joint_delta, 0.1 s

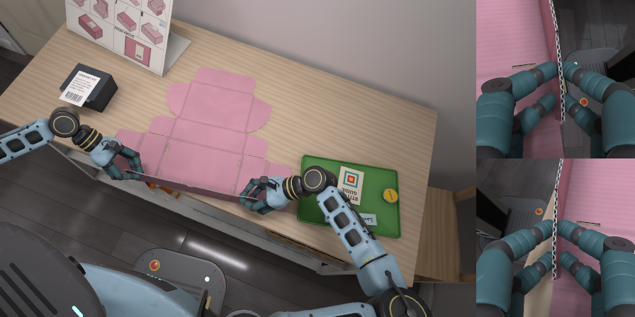R joints 86 76 -103 110 131 -66 9, 372 -199 53, -21 69 -70, 98 19 -10, 0, tips 19 -6 130, 19 8 130, -19 10 131, -19 -5 131. L joints 43 67 -55 116 113 -69 29, 367 133 53, -18 -69 -70, -98 16 9, 0, tips 19 9 130, 19 -5 130, -19 -6 131, -19 10 131. Torso joints 615. Base. Camera 154 -176 862, 38 4 -92, 24 -97 6

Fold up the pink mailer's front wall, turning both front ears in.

R540489503557369491581500t499503500i500498500m500490496r500507496 L559469476540382441568501t500497499i500504499m500509495r500492497 B500500500
